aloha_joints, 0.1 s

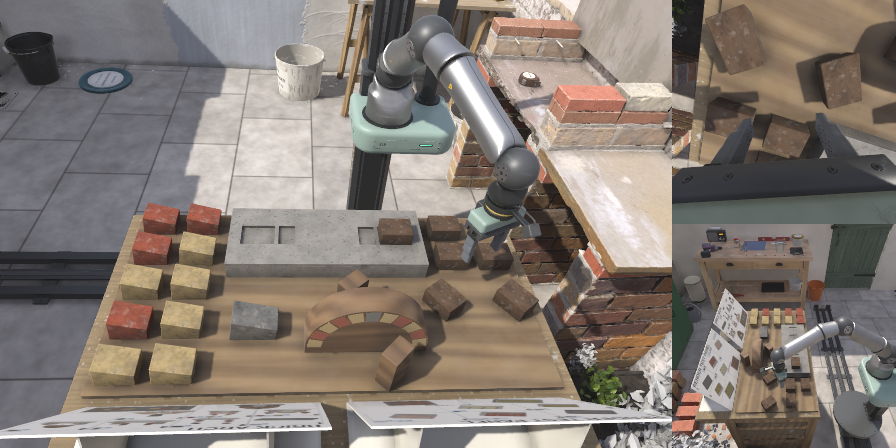R joints 3 50 26 64 -21 70 -3, 684 112 130, 0 0 -100, 42 -91 0, 72. Torso joints 496. Base. Camera 1343 -287 858, -71 8 -70, 5 100 7
[0.059, 0.873, 0.451, 1.124, -0.366, 1.226, -0.054, 0.65, 0.496, 0.000, 0.000, 0.000]

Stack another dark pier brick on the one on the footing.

[-0.042, 1.015, 0.456, 0.890, -0.399, 1.307, -0.140, 0.65, 0.496, 0.000, 0.000, 0.000]
